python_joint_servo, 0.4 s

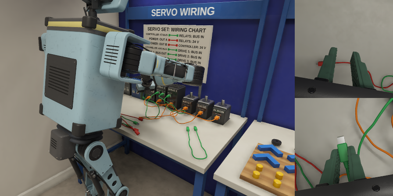R joints 85 28 -96 116 53 -60 34, 399 4 123, 26 40 -88, 87 -49 3, 15. L joints 107 86 -99 126 78 -71 34, 391 400 219, 30 -4 -95, -14 -99 0, 25. Torso joints 498. Base. Camera -540 -809 566, 72 60 -34, 64 -77 2
right.servo_j([1.491, 0.496, -1.682, 2.023, 0.930, -1.050, 0.590])
right.gripper.move(0.015)
left.servo_j([1.862, 1.498, -1.730, 2.192, 1.360, -1.243, 0.591])
left.gripper.move(0.025)
torso.move(0.498)
base.move(0.000, 0.000, 0.000)

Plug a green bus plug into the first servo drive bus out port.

right.servo_j([1.439, 0.271, -1.604, 1.836, 0.756, -1.302, 1.099])
right.gripper.move(0.000)
left.servo_j([1.862, 1.499, -1.730, 2.193, 1.361, -1.243, 0.591])
